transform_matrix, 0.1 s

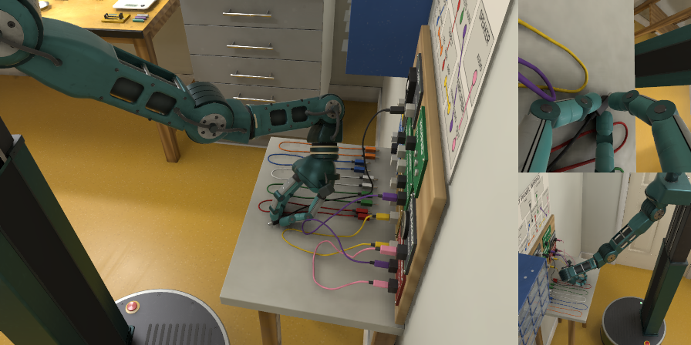R 429 78 18, -65 -39 -65, -72 58 37, 11, tips 0 -13 152, 11 7 152, -13 7 152. Camera 447 -539 746, -6 72 -69, 100 3 -6
matrix: -0.235 -0.723 -0.650 0.429 -0.717 0.581 -0.387 0.078 0.657 0.375 -0.655 0.018; gripper: 0.011; thumb: 0.000 -0.013 0.152; index: 0.011 0.007 0.152; middle: -0.013 0.007 0.152

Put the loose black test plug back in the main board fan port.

matrix: -0.237 -0.724 -0.648 0.430 -0.718 0.580 -0.385 0.078 0.654 0.374 -0.657 0.014; gripper: 0.000; thumb: 0.000 -0.007 0.150; index: 0.005 0.003 0.149; middle: -0.005 0.004 0.148
